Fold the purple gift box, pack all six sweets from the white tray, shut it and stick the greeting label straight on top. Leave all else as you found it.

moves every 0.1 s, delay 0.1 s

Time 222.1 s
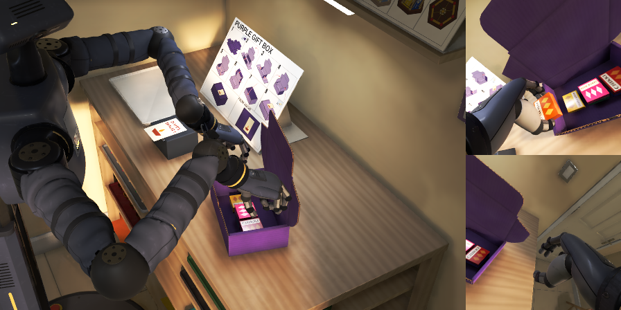C538 R516731496510599503597490522039t515520624i524573625m506574625r490540566l478539560e451692417 L498763574500600500405500468051t516487624i524421625m506421625r490457556l478459551e445705644

L519517477499508499500
L507522492499503499500
L500516500
L499506502
hold
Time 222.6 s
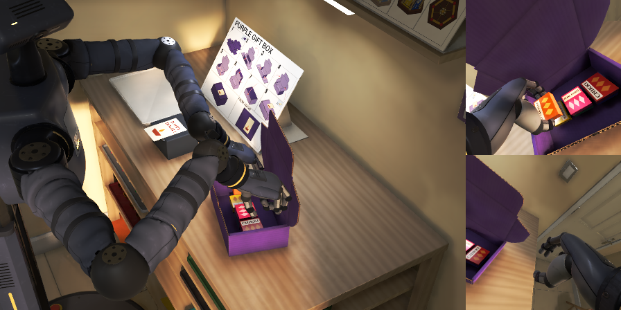C538 R516731497510599503597490522039t515520624i524573625m506574625r490540566l478539560e451692417 L505771566500600500402500478051t516487624i524421625m506421625r490457556l478459551e450709635

hold
L500508500
L500517501t500482497
L499524501
L499524500
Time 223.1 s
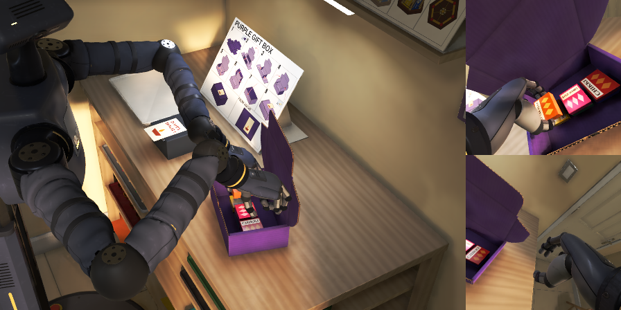C538 R516731496510599503597490522039t515520624i524573625m506574625r490540566l478539560e451692417 L505775566500600500402500478051t516487624i524421625m506421625r490457556l478459551e449711634

L500519500
L500511500t500486498i499506499m500508498
L500505500t500495500i500502500m500503500e502499497
Lt500501500i500499500m500499500e502497498
Lt500502500i500498500m500498500
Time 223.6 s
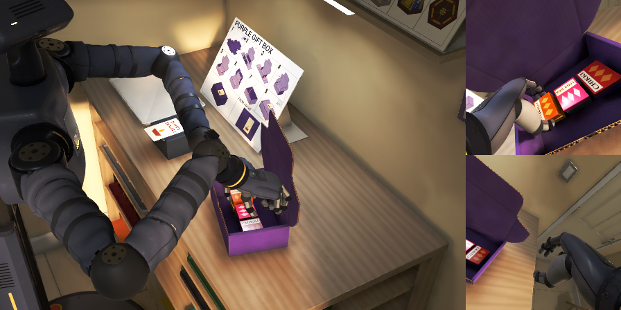C538 R516731496510599503597490522039t515520624i524573625m506574625r490540566l478539560e451692417 L505783566501600500402501478052t515488624i524421625m506421626r490457556l478459551e449715633

Lt500503500i500496500m500496500
Lt500504500i500496500m500496500
Li500496500m500496500r500502504l500501502
Lt500501500r500501504l500502505
Lr500502507l500501504
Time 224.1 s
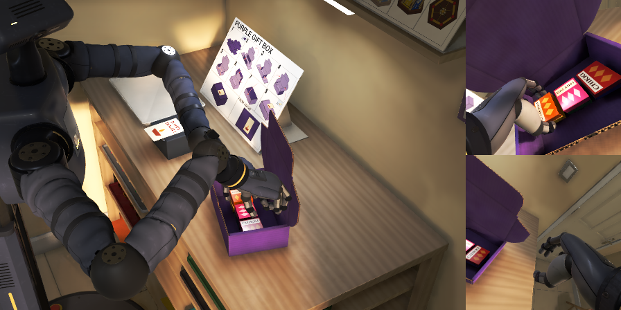C538 R516731496510599503597490522039t515520624i524573625m506574625r490540566l478539560e451692417 L505783566501600500402500478062t515492624i524415625m506416625r490458558l478459552e449715633

hold
Lr500500504l501500502
Lr500500502
Lr500500502
R500499500 Lr500500502l500500502
R500496500e500495500 L499496500r500500502e500497500
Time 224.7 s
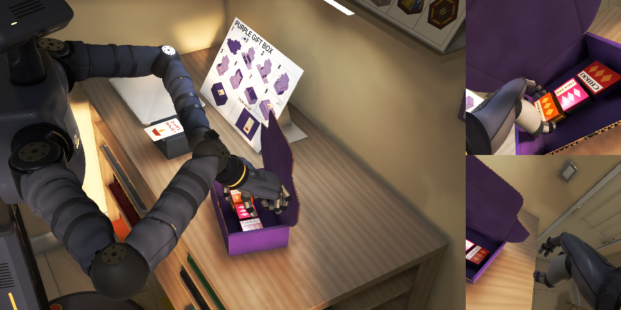C538 R516731496510599503597490522039t515520624i524573625m506574625r490540566l478539560e451692417 L505783566501600500402500478062t515492624i524415625m506415625r490460565l479460557e449715633

R500489500e500489500 L499489500e500490499
R500482500e500482500 L500482500l501500501e500482499
R499476500e500477500 L500476500e501477499
R499472500e501476501 L500472500e501476500
R500474500e501478500 L500474500e501477500
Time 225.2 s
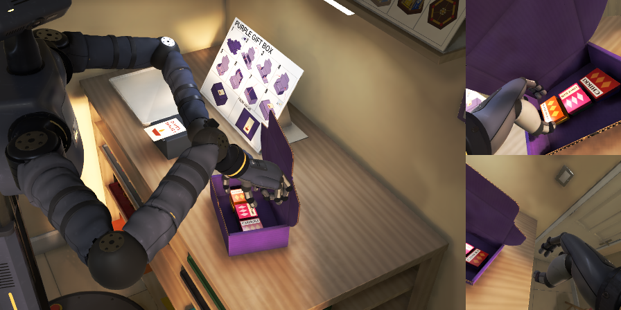C538 R516723496510599503597490522039t515520624i524573625m506574625r490540566l478539560e451685417 L505774566501600500402500478062t515492624i524415625m506415625r490460566l479460559e449708633

R500478501e501479500 L500478501e500479500
R500480501e500479500 L500480500e500480499
R500479500e500479500 L500479500e500479499
R500477500e500478500 L500477500e501478499
R500480500e500480500 L500480500e501480499
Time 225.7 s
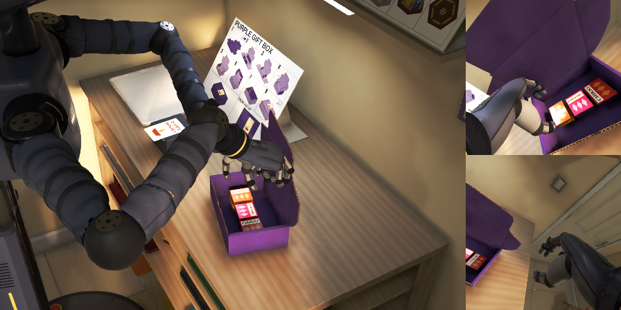C538 R516710497510599503597490522039t515520624i524573625m506574625r490540566l478539560e451673417 L505762566501600500402500478062t515492624i524415625m506415625r490460566l479460559e449696633

R499482500e500482500 L500482500e500482499
R500483500e500481500 L500483500e500481499
R500485500e500480500 L500485500e500482498
R500491500e500487500 L499491500e500488499
Le500496499
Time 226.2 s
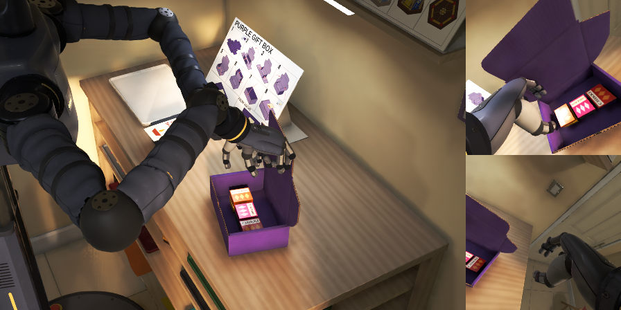C538 R516701497510599503597490522039t515520624i524573625m506574625r490540566l478539560e451663417 L505753566501600500402501478062t515492624i524415625m506415625r490460566l479460559e449686633

hold
hold
hold
R500499502 L500499502t500499500i500501500m500501500
R501500510 L498499507497499499500
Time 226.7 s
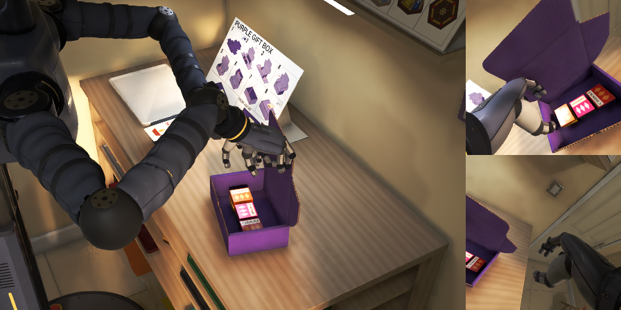C538 R517701497510599503597490522039t515520624i524573625m506574625r490540566l478539560e451661417 L505753566501600500402500478062t515492624i524415625m506415625r490460566l479460559e449685633

R504500521m500499500 L497498514493498497500t500497500i500503500m500502500
R507501535 L495497524488496495500t500495500m500502499r500500499
R510501546t500501500i500499500 L494496532484495493500t500497500i500503500m500503500r501500500
R510501550m500499500 L493496535483495493500t500496500m500502500
R510501550e532498541 L493496534483495493500t500492500i499505500m500505500r500500497l500500498e459502538
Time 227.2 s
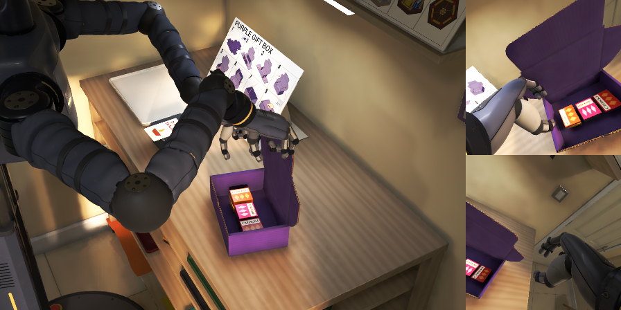C538 R520702512509600503597490522038t515520624i524573625m506573625r490540566l478539560e462661427 L503751576509598481404503472055t515488624i524418625m506418625r490460566l479460559e439687646

R511503547t501506499i499497499m500497499l501500499e529497542 L493496532483495492500t500499500i500501500m500501500r499500500l500501500e459501533
R512505546500500499500t500502500i500498500m500498500l501500500 L494496532483495492500t500494500i500504500m500504500r499500499l500500499
R512507546t501507499i499496499m500497499 L495497533483495493500t500501500i500502500m500502500r500500502l500500501
R511508548t500501500i500498500m500498500 L497498533483495493500t500495500i500503500r501500500
R507512547t500507499i500497500m500497500l500500499 L498499533483495492500t499500500m500502500r500500501l500500501
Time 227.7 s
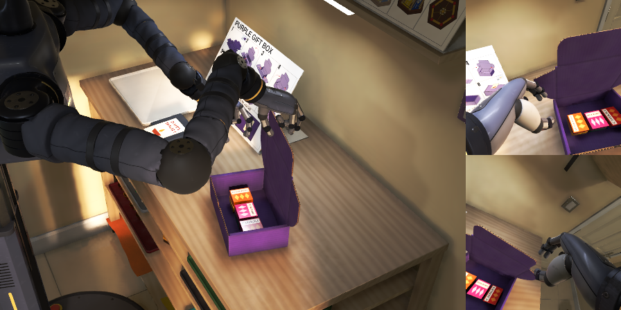C538 R526705538510600502597490522029t515525624i523569625m506570625r490540566l479539559e477662450 L501749592524585454408506462045t515483624i524423625m506422625r490460566l479461559e417688663

R501515544t499499501i500499501m500499501l500501500 L499499533483495492500t500495500i500502500m500503500r500500499
R496515534t500506499i500498500m500498500e508504532 L500499531483495492500t499500500i500502500r500500501e479504505
R495511524t500497501i500501500m500500501l500500501 L502498527483495492500t500495500i500503500r500500499e473510504
R497506512i500501500m500501500 L506497518483495493500t500501500i500502500m500501500r500500501
Ri500501500m500501500 L511497510483494493500t501500500i501500500
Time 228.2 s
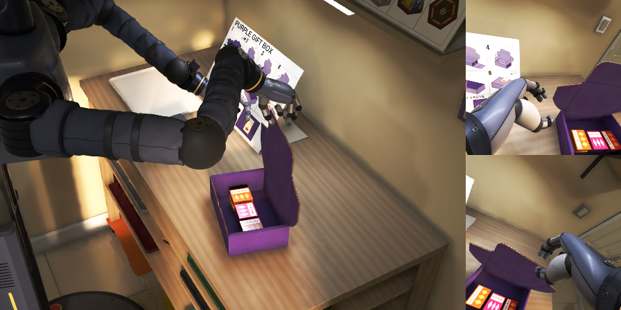C538 R527711557510599502597490522025t515528624i524568625m506568626r490540566l479539560e483664469 L502747608540563433412504452038t515479625i524426625m506425625r490460566l478461559e400691669

L518495499483495492500t500501500i500501500m500502500
L521494493484495492500i499500500m500500501
R500500499 L519494491487495494500t500495499i499503500m500502500r500500499
L514496493490496496500t500499500i500501500m500501500r500500499
L508497496
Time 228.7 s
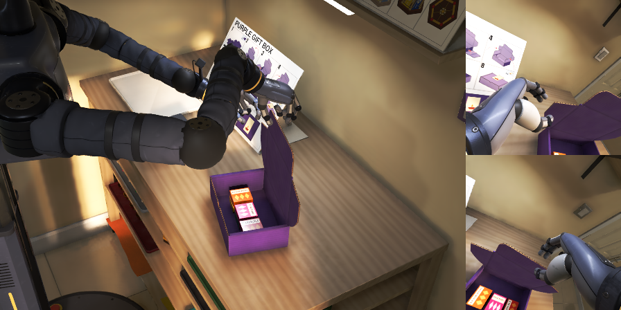C538 R526712557510599502597489522028t515526625i524568625m506569625r490540566l479539560e483665470 L511744606552538423417500444035t515477624i523428625m506427626r490460566l478461559e395707662

hold
L500499500500500499500
Lr500500501
hold
R501502500t500501500i500501500
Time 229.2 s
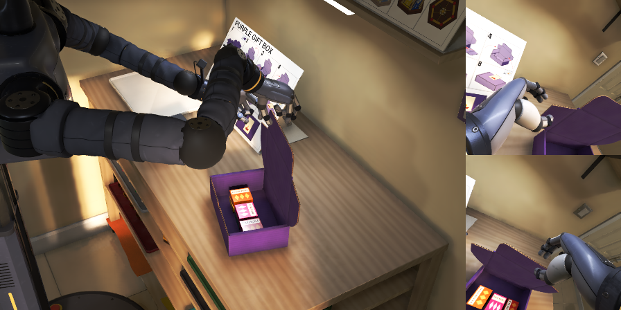C538 R526712557510599502597489522028t515526625i524568625m506569625r490540566l479539560e483665470 L513743605553534423418500443036t515478624i524428625m506427625r490460566l478461559e395711659

R503513500i500499500m500499500
R505524501t500503500i500497500m500496500
R505526501t500506499i500498500m500498500l500500499
R503519501t501517495i499493498m500493497r500501498l500500498
R501511501t500504499i500499500m500498499r499500500l500500499
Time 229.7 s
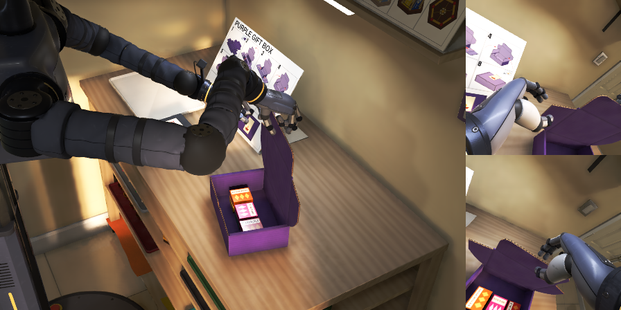C538 R528720557510599502597490522021t515530624i523566625m506566625r490540566l479539559e483669470 L513743605553534423418500443036t515478625i524428625m506427625r490460566l478461559e395711659

Rt501509497i500495499m500494498r500500498l500500499
Rt499494502i501503501m500502501r500500501l500500501
Rt499496502i500499501m500499502r500500501
Rt499496503i500498501m500499502
Rt500501501m500497501
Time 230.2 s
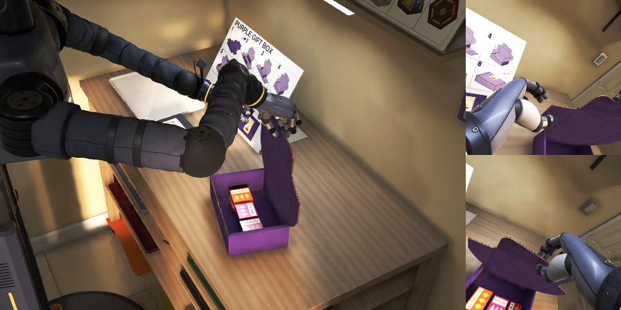C538 R528722557510599502597489522015t515533624i524564625m506563625r490540565l478539559e483671471 L513743605553534423418500443036t515478625i524428625m506427625r490460566l478461559e395711659

Rt500504500i500495500m500495500
Rt500506500i500495500m500495500
Ri500495500m500495500
Rt500504500i500494500m500495500
Rt500505500i500494500m500494500
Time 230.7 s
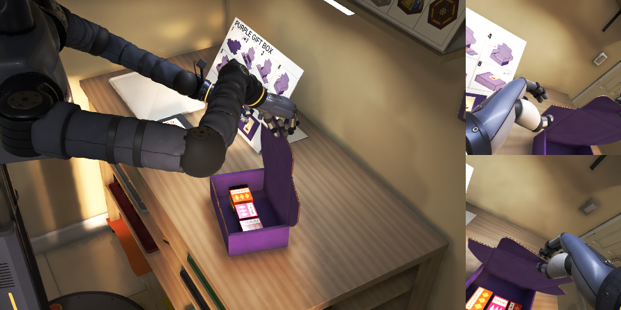C538 R528722557510599502597489522002t515539625i524556626m506556626r490540566l478539559e483671471 L513743605553534423418500443036t515478625i524428625m506427625r490460566l478461559e395711659

Rt500501500m500499500
Rt502517494i498494497m499493496r500500499l501500499
Rt504532484i497487493m499487491r500500497l501500497
Rt506541475i495482490m498482488
Rt506539476r500500497
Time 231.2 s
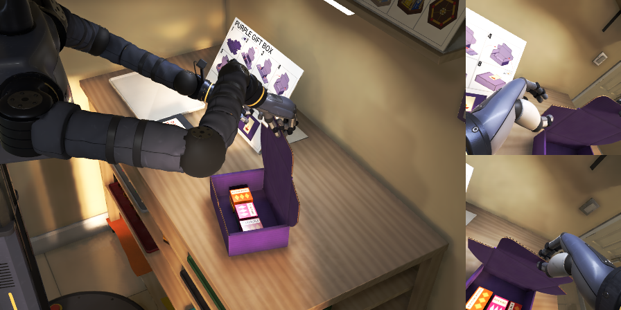C538 R528722557510599502597490522000t515542624i524554625m508554625r490540564l479539558e483671471 L513743605553534423418500443036t515478625i524428625m506427625r490460566l478461559e395711659

Ri493480491m496480489r500500497l501500498
Rl501501498
Ri491481490r500500497l500501498
Ri493480490m498480488r500501497l500500498
hold
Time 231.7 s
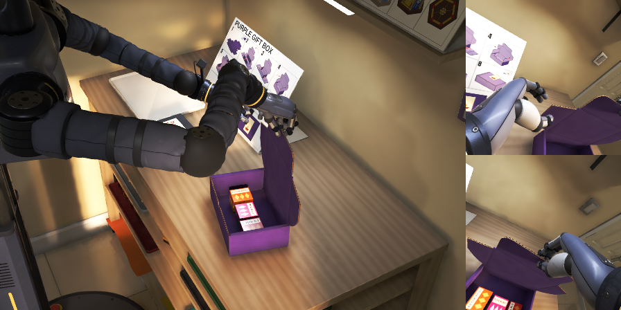C538 R528722557510599502597489522000t515542624i526553625m506553625r490540560l479540554e483671471 L513743605553534423418500443036t515478625i524428625m506427625r490460566l478461559e395711659

Rt506539477r500501498l500501498
R500499499
R499499498
Rr500501499l500501499
hold
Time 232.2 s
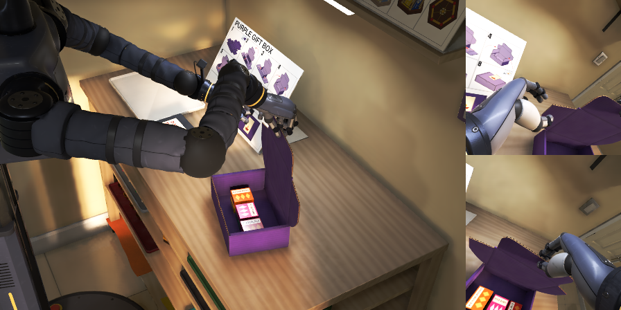C538 R528722557510599502597489522000t515542624i522553625m507553625r490541558l478541552e483671470 L513743605553534423418500443036t515478625i524428625m506427625r490460566l478461559e395711659

R500499500
Rr499501499
R498499499500500497500
R494500498501500491500
R490501497503500487500
R487502497504500484500e497508490
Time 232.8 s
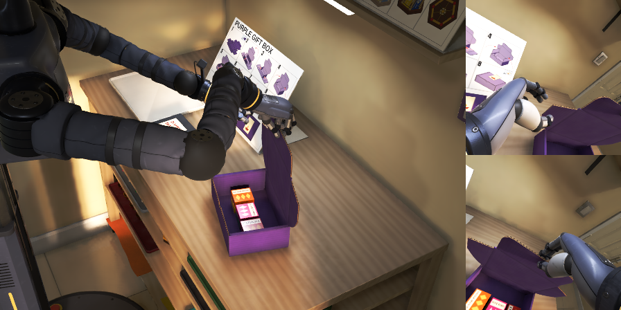C538 R527722556519598503596481522000t515542624i522554625m507553625r490542556l478542551e483671469 L513743605553534423418500443036t515478625i524428625m506427625r490460566l478461559e395711659

R486503497504500483500e497510492
R487505497504500483500e497513495
R488507497504500482500e497516497
R488509497504500482500e497516499
R489511497504500483500
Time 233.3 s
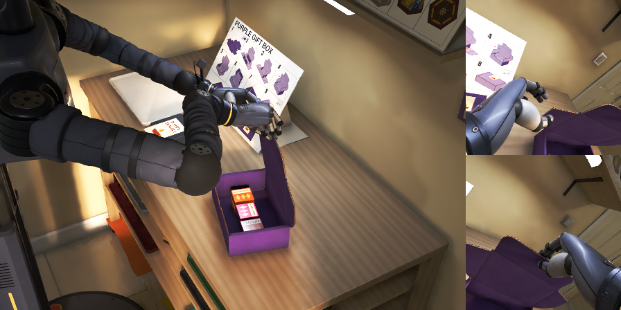C538 R522723555549587511584450520000t515543624i522554626m507554626r490542556l478542551e481677465 L512743605553534423418500443036t515478625i524428625m506427625r490460566l478461559e395711659

R490513498504500483500
R491516498504501483500t506537478i496478488m498479486r500501499l500500499
R492518498503501484500
R494520498503500484500t506535479e495521508
R495522499503500484500t506536478i495478489m499478487e495521510
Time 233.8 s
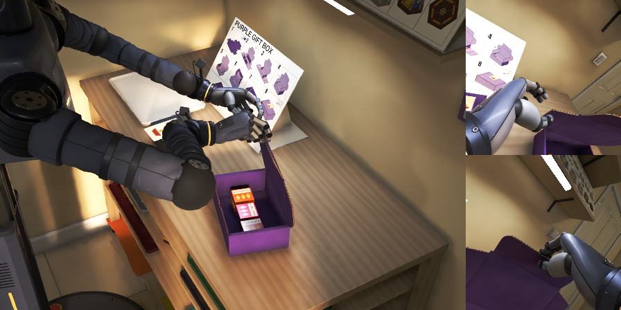C538 R516725554574566517564425514000t515545623i524556626m506556626r490543556l478542551e479687466 L512743605553534423418500443036t515478625i524428625m506427625r490460566l478461559e395711659

R497524499503500484500e494522512
R498525499503500484500
R499522500503500483500
R500521500503500483500e487529510
R500519500503500484500e484532508
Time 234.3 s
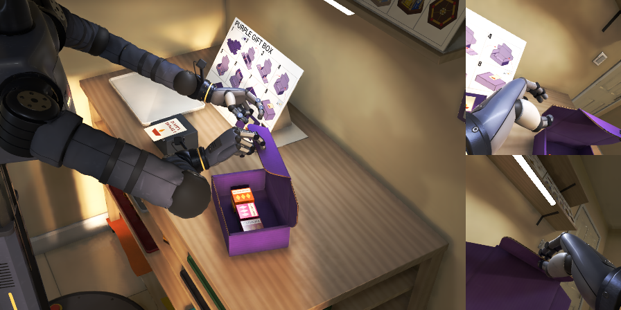C538 R514732554591537521536407507000t515544623i524555626m505555625r490543555l478542551e476698472 L512743605553535423418500443036t515478625i524428625m506427625r490460566l478461559e395711659

R500519500503501484500t506537477i495479490m499479488e483531509
R502519500503501483500e482530511
R503519501503500483500e481529513
R504519501503500484500e480527516
R506518501504501484500e478526521
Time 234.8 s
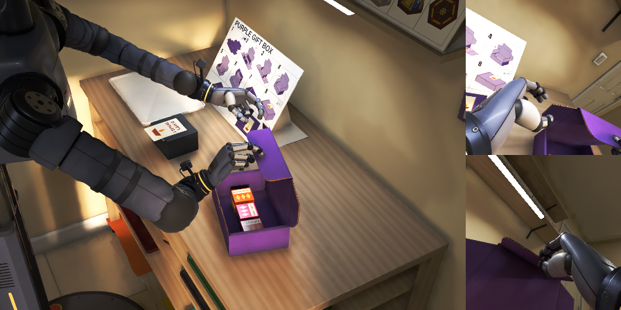C538 R515739554597505522505400501000t514544623i522555625m506555625r490543555l478542551e467713477 L512743605553534423418500443036t515478625i524428625m506427625r490460566l478461559e395711659

R505514500502501488500t503521491i499489496m499489495e483520519
R503509500500500494500t500501500i501500500m500499500
Rt500499500i500502500m500501500
R502503500500501501500t500498499i499503500m500503500
Rt500497499i499503499m500503499
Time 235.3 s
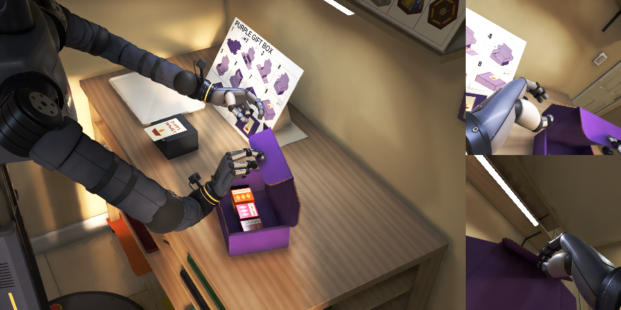C538 R515742554597489523489401498001t514541624i523558626m506558626r490543555l478542551e461721484 L513743605553534423418500443036t515478625i524428625m506427625r490460566l478461559e395711659

Rt500493500i500504499m500504499r500499502l500499501
Ri501503499m500503499r501496503l501498505
Rt501495501i501502500r500499505l501499504
Ri502500499r500499504l501498504
Rm501498499r500500507l501499504
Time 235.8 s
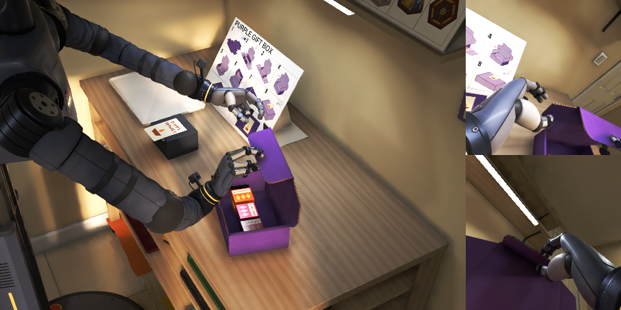C538 R515742554597489522490401497015t514534624i523565626m506564626r490541559l478540554e461721484 L513743605553534423418500443036t515478625i524428625m506427625r490460566l478461559e395711659

Rl500499504
Ri500498500m500497499
Ri500497500
R498501499t500494500i500504500m500503499l501500501
R491500497i500505500m500504499e495505490
